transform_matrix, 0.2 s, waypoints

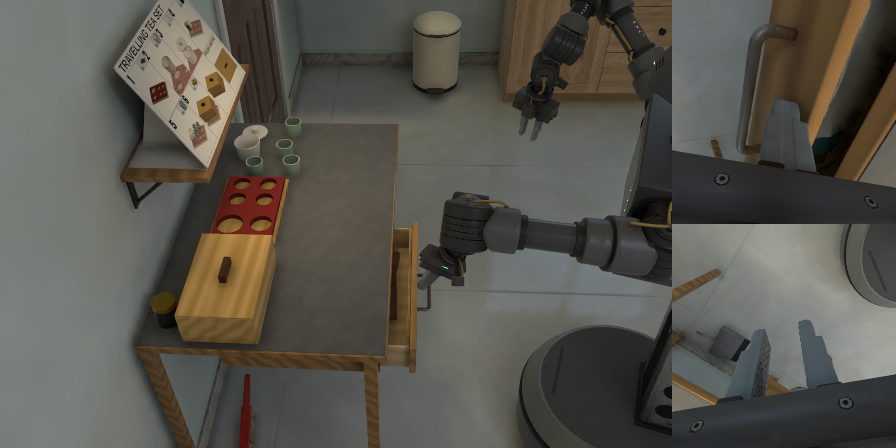R 404 -247 932, 9 -3 -100, -93 36 -9, 26. L 565 199 719, 48 14 -87, 83 25 50, 0. Base. Camera 238 1384 2083, 32 -66 -68, -92 -38 -6
right matrix: -0.358 -0.930 0.087 0.404 -0.934 0.357 -0.030 -0.247 -0.003 -0.092 -0.996 0.932; gripper: 0.026
left matrix: -0.290 0.828 0.480 0.565 0.957 0.253 0.142 0.199 -0.004 0.501 -0.865 0.719; gripper: 0.000
base: 0.000 0.000 0.000

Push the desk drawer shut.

left matrix: -0.291 0.824 0.485 0.591 0.957 0.254 0.143 0.207 -0.005 0.506 -0.862 0.720; gripper: 0.004
